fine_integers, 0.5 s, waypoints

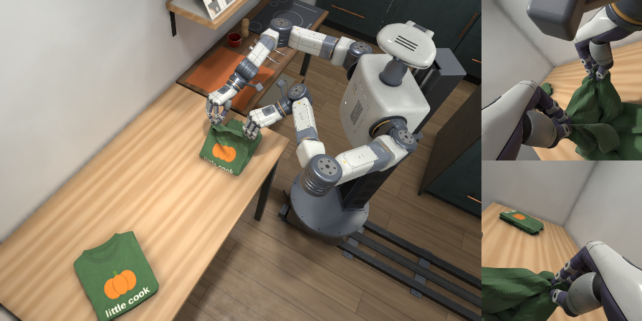R 655 6 961, 23 42 -88, 80 44 42, 1, tips 15 31 124, 21 48 125, 2 47 125, -13 47 122, -27 49 110. L 539 69 973, 37 11 -92, -89 -23 -38, 0, tips 15 -39 124, 21 -50 126, 4 -50 125, -13 -47 122, -27 -49 109. Base. Camera 703 823 1917, -11 -55 -83, -99 9 7
65505,563,96090,14760,26605,7751,136,1525,3136,12392,2113,4806,12490,214,4738,12538,-1261,4691,12196,-2724,4887,10958,53906,6909,97257,-22143,17167,-3262,0,1498,-3936,12449,2098,-5041,12565,409,-5027,12483,-1300,-4672,12190,-2741,-4904,10932,0,0,0

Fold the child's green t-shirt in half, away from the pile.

63485,-2524,93761,14550,26299,8690,0,1803,6078,11194,1897,3148,11673,446,3836,12024,-1259,4774,12193,-2791,4950,10948,51397,3589,94673,-21628,16984,-3222,35,1931,-6950,10935,1904,-3244,11750,463,-4340,12130,-1299,-4665,12190,-2763,-4977,10929,-1,0,-4
